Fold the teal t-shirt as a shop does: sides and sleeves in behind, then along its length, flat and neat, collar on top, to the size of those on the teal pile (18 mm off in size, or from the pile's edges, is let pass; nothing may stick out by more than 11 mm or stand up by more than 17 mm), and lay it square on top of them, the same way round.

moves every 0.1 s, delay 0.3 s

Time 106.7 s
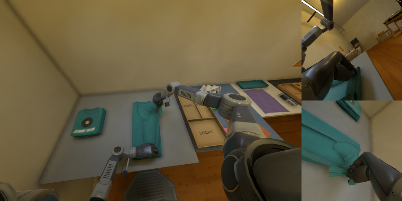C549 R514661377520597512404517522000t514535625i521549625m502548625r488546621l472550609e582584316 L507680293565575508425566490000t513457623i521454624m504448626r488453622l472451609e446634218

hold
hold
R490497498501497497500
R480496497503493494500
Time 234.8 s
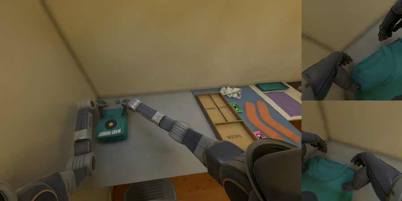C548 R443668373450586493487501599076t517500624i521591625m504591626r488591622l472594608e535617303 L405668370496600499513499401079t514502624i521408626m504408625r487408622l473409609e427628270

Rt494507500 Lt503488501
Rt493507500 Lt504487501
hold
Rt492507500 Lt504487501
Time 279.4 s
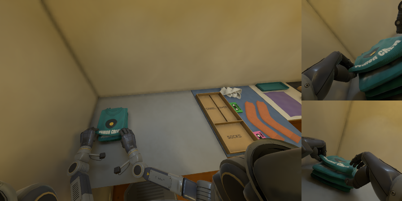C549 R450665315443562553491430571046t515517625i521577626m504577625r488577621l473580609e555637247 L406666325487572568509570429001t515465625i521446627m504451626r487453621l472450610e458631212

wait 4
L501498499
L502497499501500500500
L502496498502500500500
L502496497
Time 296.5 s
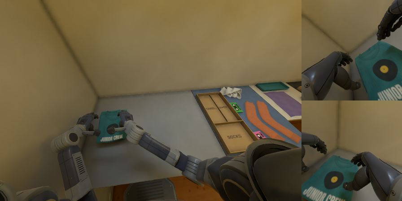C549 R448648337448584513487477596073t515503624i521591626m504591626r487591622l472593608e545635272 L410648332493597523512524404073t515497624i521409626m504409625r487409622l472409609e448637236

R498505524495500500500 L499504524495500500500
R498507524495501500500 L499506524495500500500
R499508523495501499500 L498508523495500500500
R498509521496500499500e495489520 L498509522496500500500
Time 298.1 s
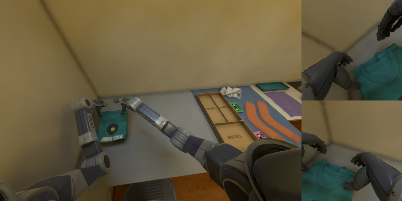C549 R445658366450586493487500599073t515503624i521591626m504591626r487591622l472593608e536622295 L407657361497600500513500401073t515497624i521409626m504409625r487409622l472409609e442630269

R501507498 L501507499
R502508499 L502508499
R502509500 L502508499
R502509500 L502509500
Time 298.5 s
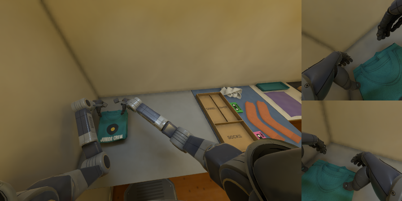C549 R445659366450586493487500599073t515503624i521591626m504591626r487591622l472593608e536623295 L408659361497600499513500401073t515497624i521409626m504409625r487409622l472409609e442631268

R501508499 L501509500
R501507499 L501507499
R501507500 L501507499
R501506500 L501506500
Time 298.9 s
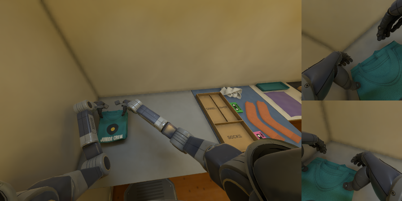C549 R445664366450586493487500599073t515503624i521591626m504591626r487591622l472593608e536623294 L408663362497600499513500401073t515497624i521409626m504409625r487409622l472409609e442631267

R501505500 L500505500
R501504500 L500504500
R500502501 L501503501
R500502501t498501501
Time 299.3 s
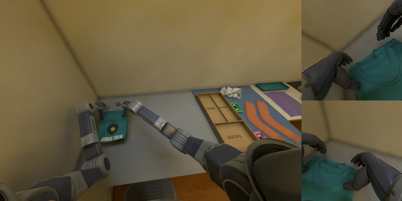C549 R445667367450586493487500599074t516503624i521591626m504591626r487591622l472593608e536623294 L408666362497600499513500401073t515497624i521409626m504409625r487409622l472409609e442631267

R500501502 L500501502
R499501502 L499501503t501497500
R499501503t498504500 L499501503
R499501503t498505500 L499501504
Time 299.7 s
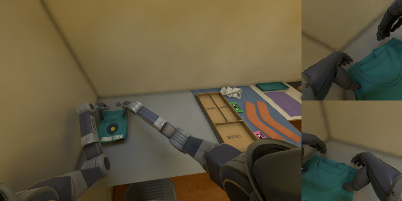C549 R445668368450586493487500599076t516500624i521591626m504591626r487591622l472593608e535623295 L408667363497600499513500401075t514499624i521409626m504409625r487409622l472409609e442631268

R499501504t498506500 L499500504t501494501
R499501505t498506500 L498500505
R499501505t498507500 L498501505t501493501
R499501505 L499501505
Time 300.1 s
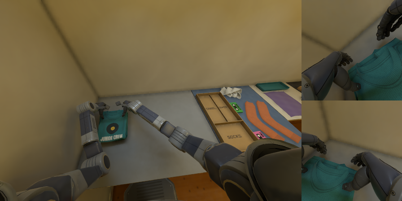C549 R444668369450586493487501599077t515500624i521591626m504591626r487591622l472593608e534621297 L407667364497600499513499401076t515500624i521409626m504409625r487409622l472409609e441630270

R499501505 L499500504
R499501504t498506500 L498501504t500493501
R499501503 L498501504
Lt499493500
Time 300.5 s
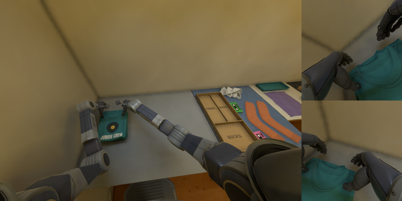C549 R443668371450586493487501599074t515502624i521591626m504591626r487591622l472593608e533620298 L406667367497600499513499401075t516499624i521409626m504409625r487409622l472409609e440629272

hold
hold
hold
Lt499497500
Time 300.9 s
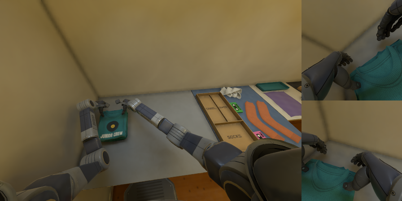C549 R443668373450586493487501599073t515503624i521591626m504591626r487591622l472593608e532619299 L406667368497600499513499401071t516496625i521409626m504409625r487409622l472409609e440629273

Rt498505501 Lt499498500
hold
Lt499499500
hold
R500501500 L500500500t499499500
R500500501 L499500501t499500500
R500500501 L499501503
R500501501t498505500 L499500503
R499500502 L499500503
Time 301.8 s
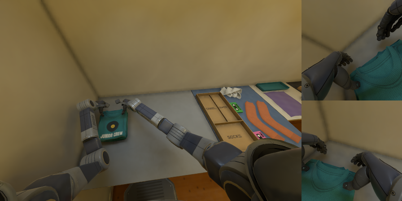C549 R443667373450586493487501599073t515503625i521591626m504591626r487591622l472593608e532619299 L406667368497600499513500401072t515496624i521409626m504409625r487409622l472409609e440629273

R499500503 L499500503
R499501503 L499500503
R499501502 L499500503
R500500501t499503500 L499499502
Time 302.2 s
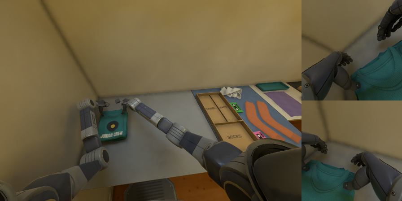C549 R442667374450586493487501599072t514504625i521591626m504591626r487591622l472593608e531618299 L405667370497600499513500401073t515498624i521409626m504409625r487409622l472409609e440628274

R500500502 L499499502
hold
hold
Rt499503500
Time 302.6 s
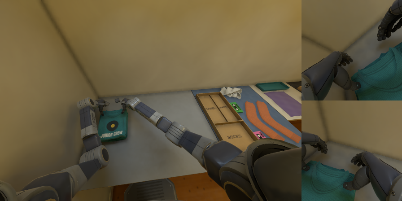C549 R442667375450586493487501599072t514504625i521591626m504591626r487591622l472593608e530617300 L405667371497600499513500401074t515498624i521409626m504409625r487409622l472409609e439627275

hold
Rt500502500 Lt499497501
R500501499 L501501500
hold
R501501499 L501501499
Rt500502500 L500502499t500497500
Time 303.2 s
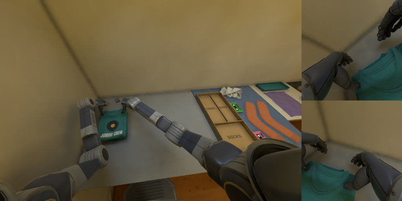C549 R442667375450586493487501599073t515504624i521591626m504591626r487591622l472593608e530617300 L405667371497600499513500401073t515497625i521409626m504409625r487409622l472409609e439627275

R500501500t499501500 L500502500
L500501501
R499501500 L500501501t500496500
R499501501 L499501502
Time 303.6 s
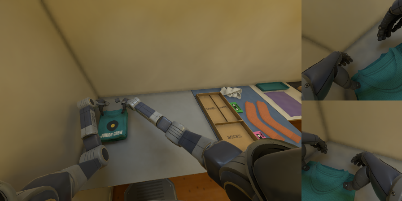C549 R442668375450586493487501599073t515503624i521591626m504591626r487591622l472593608e530617300 L404667371497600499513500401073t514498625i521409626m504409625r487409622l472409609e439627276

R499501502 L499501503t500495500
R499501502 L499501503
R499501502 L499501503t500495500
L499501503t501494500
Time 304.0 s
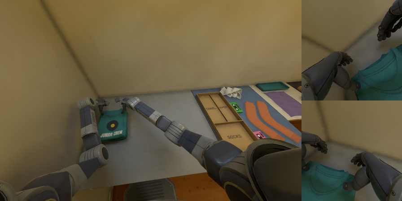C549 R441668376450586493487501599075t515501624i521591626m504591626r487591622l472593608e529616301 L404668372497600499513499401074t515498624i521409626m504409625r487409622l472409609e439626277

Rt500505500
L500501501
Rt500506500 Lt500494500
hold
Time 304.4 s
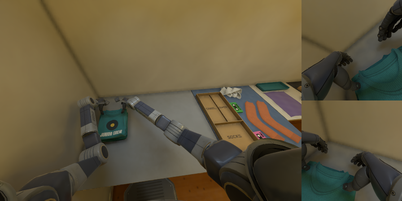C549 R441668376450586493487501599076t515501624i521591626m504591626r487591622l472593608e529616301 L404668373497600499513499401074t515498624i521409626m504409625r487409622l472409609e438626278

hold
Rt499505501
Lt500495501
hold
R500501500
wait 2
R500500500t498506500 L500500500
R500499500 L500499499
R500497500 L501498499
R501495499 L501496499
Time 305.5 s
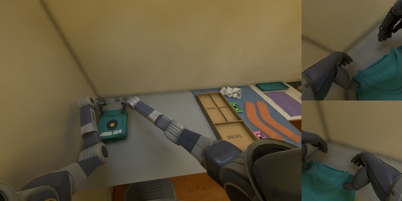C549 R441668377450586493487501599074t515502624i521591626m504591626r487591622l472593608e528616302 L404667374497600499513500401073t515497624i521409626m504409625r487409622l472409609e438626278

R501493499 L501493499t500498500
R501492498t500501500 L501491498
R501489498t501497500 L501489498t500502500
R501486497t501496500 L501487498t500504500
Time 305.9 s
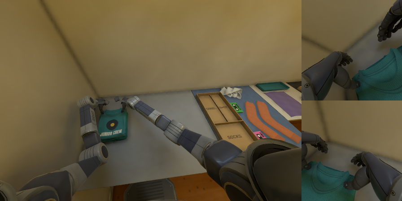C549 R441666376450586493487501599069t514507624i521591626m504591626r487591622l472593608e529616301 L404666373497600499513500401069t515493625i521409626m504409625r487409622l472409609e439626277

R501483497t501496500 L501483498
R501483497 L502482497
R502483495501500500500 L502483495501500501500
R502484492502500500500t500499500e507502500 L502484492502500501500
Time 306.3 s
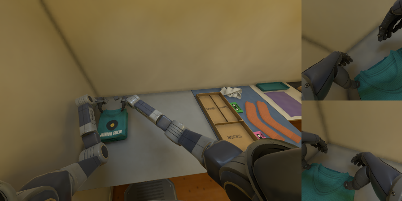C549 R441661376450586493487500599071t515505624i521591626m504591626r487591622l472593608e530616301 L404661373497600500513500401071t515496625i521409626m504409625r487409622l472409609e439625278

R503485484503500500500 L503485483503500500500
R504484478504500500500 L504484476504500500500
R505486472504500501500 L505486469504500500500
R505488468504500501500 L505488466503500500500
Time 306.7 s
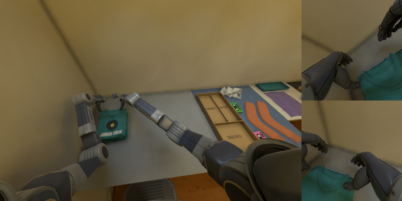C549 R441654373450587495487498599073t515503624i521591626m504591626r487591622l472593608e534618299 L404654370496600502513502401072t515497625i521409626m504409625r487409622l472409609e440627275

R505491468504500501500 L506492466503500501500
R505494470504499500500 L506495468504500501500
R505498471504499500500 L505498470504500500500
R505500471504500501500 L504499471504500500500
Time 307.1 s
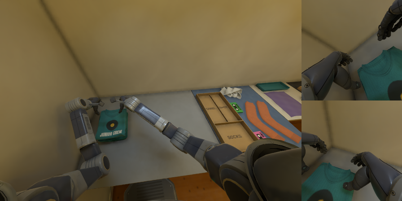C549 R443649361449586501488491599073t515503624i521591626m504591626r487591622l472593608e538626291 L406649357495600508513508401072t515497625i521409626m504409625r487409622l472409609e442633263

R505501471504500501500 L504500471504500500500
R504500472504500500500 L505500472504500500500
R505499473504500500500 L505499473504500501500
R505499474504500501500 L504499474504500501500
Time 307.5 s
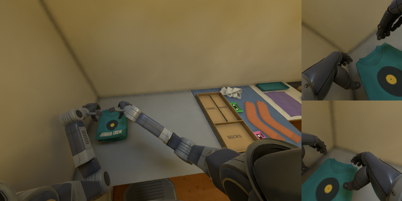C549 R445648349449585507488485598073t515503624i521591626m504591626r487591622l472593608e542631281 L408648344494599515513515402072t515497625i521409626m504409625r487409622l472409609e445637248

R504500475504500501500 L504500475504500500500
R504500476504499500500 L504500476503500500500
R504500478503499500500 L504500478503500500500
R504500481502500501500 L504500482
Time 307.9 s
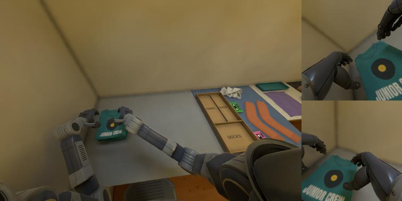C549 R447648338448584512488479597073t515503624i521591626m504591626r487591622l472593608e546635272 L410648333493598521513522403072t515497625i521409626m504409625r487409622l472409609e448637234

R503500488 L502500489501500500500
L501500496
R500500500
hold
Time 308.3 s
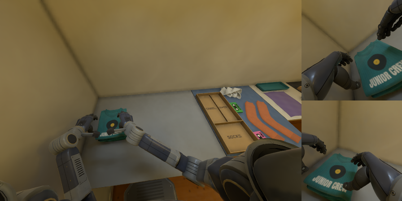C549 R449648330447584515488474596073t515503624i521591626m504591626r487591622l472593608e548636265 L411648325493597525513526404072t515497625i521409626m504409625r487409622l472409609e450636225

hold
hold
hold
hold
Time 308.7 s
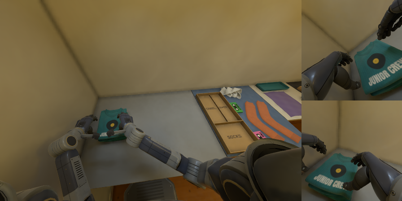C549 R449648329447584515488475596073t515503624i521591626m504591626r487591622l472593608e548636265 L411648324493597525513526404072t515497625i521409626m504409625r487409622l472409609e450636225

hold
R506497494501500500500t500490500i500509500m500509500r500510500l500508497 L502497495501500500500t500510500i500491500m500491500r500491500l500493497
R510495489502500500500t500483498i501517498m500517499r501515499l500513493 L503495490t500515499i500485499m500485500r500487500l500488494
R513494487502500500500t500479493i500521492m500519495r501519496l500517490 L503494487502500501500t500513498
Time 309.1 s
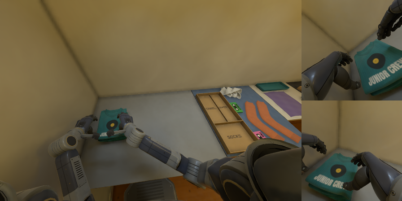C549 R449648329447584515488475596073t515503624i521591626m504591626r487591622l472593608e548636265 L411648324493597525513526404072t515497625i521409626m504409625r487409622l472409609e450636225

R514494486502500500500t501479490i500522487m500522489r500523489l499522484 L504495486r500493500
R515494485502500501500t501478485i500520487m500519487r500522486l497521482 L504495485502500500500l499494497
R516494485502500501500t499484489i500513491 L504494485502500500500m500499500
R517494485502500500500t500491492i500508493m500510492r500508494 L504495484502500500500
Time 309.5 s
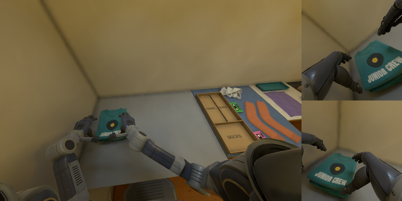C549 R454646324447583518487472595096t515480619i521614619m504613621r488614617l472610598e551637258 L412646320493596527512528405096t515512623i521394624m504395626r487395622l473400605e452635219

R518495484503500500500i500504496r500504496l499503496 L504495483502500500500e504491477
R519496484503500500500t500498496 L505495482502500500500
R519496484502500500500t500499499 L506495482503500500500
R520496484502500500500 L506496482503500501500
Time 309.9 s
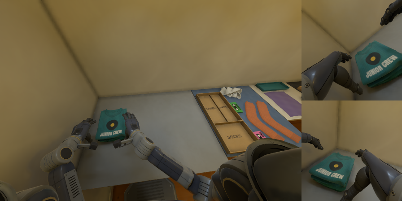C549 R461643318447582521488468594096t516464607i521629608m504629609r488629606l470624585e556637245 L414644313493595530513531406096t515512623i521394624m504394626r487393622l472395602e454631210

R520497484502500501500e510488462 L506496482502500501500
R520497485503500501500 L506497483502500500500
R520497485 L506497483503500500500
R519498486502500500500 L506498483
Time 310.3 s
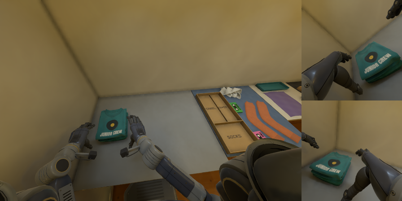C548 R469642312446581523488465593096t515464606i521629607m504630608r488630604l470624585e561633229 L416642306492594534512535407096t515513623i521394624m504394626r487393622l472395602e457625200

R518498487502500500500 L506498484502500500500
R518498489502500500500 L506498486502500500500
R517499490502500500500 L505499487502500500500
R515500491 L505500488502500500500
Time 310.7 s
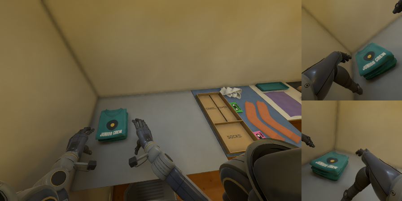C548 R478641306446580526488462592096t515464606i521629607m504630608r488630604l470624585e566625217 L418641299492592537512538408096t515513623i521394624m504394626r487393622l472395602e461617190

R513500492501500500500 L504500490
R508500495 L502499494
hold
hold
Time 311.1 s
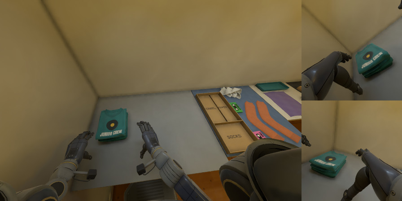C548 R485640302446579528488460591096t515464606i521629607m504630608r488630604l470624585e571618209 L420641294491591540512540409096t515513623i521394624m504394626r487393622l472395602e462608182

hold
hold
R500500500
R499500501 L500501500
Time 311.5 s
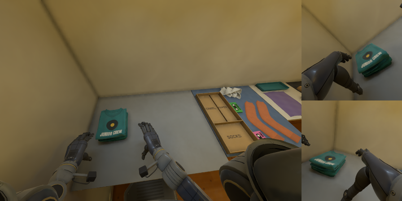C548 R485640301446579528488460591096t515464606i521629607m504630608r488630604l470624585e571618208 L420641293492591539512540409096t515513623i521394624m504394626r487393622l472395602e463608181

hold
hold
hold
hold
hold
